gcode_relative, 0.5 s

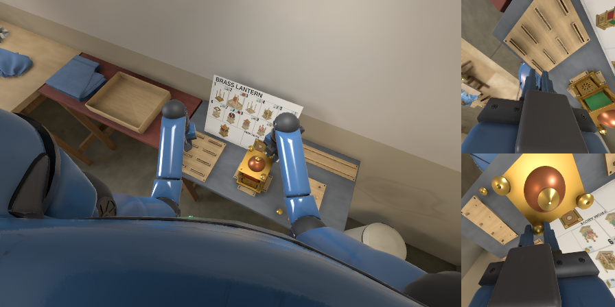R 488 -54 193, 0 0 -100, 59 81 0, 24. L 450 298 189, 0 0 -100, 42 -91 0, 13. Base. Camera 92 16 948, 43 12 -89, 26 -97 0

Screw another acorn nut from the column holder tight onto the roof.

T1 G91 G1 X0.4 Y0.1 Z0.0 A0.0 B0.0 C-60.0 S19.3
